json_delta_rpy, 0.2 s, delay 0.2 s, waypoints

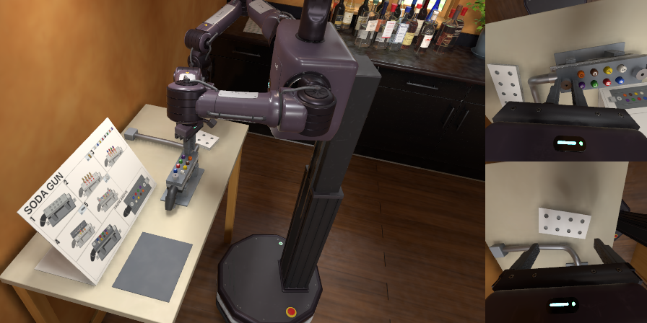R 366 -282 1017, 0 0 -100, -96 27 0, 110. L 389 -81 980, 0 0 -100, 50 87 0, 21. Base. Camera 314 929 1812, -9 -75 -66, -100 5 9

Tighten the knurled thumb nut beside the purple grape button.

{"right": {"position": {"x": -0.1, "y": 0.4, "z": 0.1}, "rotation": {"roll": -0.4, "pitch": 0.4, "yaw": 0.4}}, "left": {"position": {"x": -0.2, "y": 1.6, "z": 0.6}, "rotation": {"roll": 0.0, "pitch": 0.0, "yaw": -17.3}, "grip": 0.00}, "base": {"forward": -0.3, "left": 0.2, "turn_left": 0.0}}
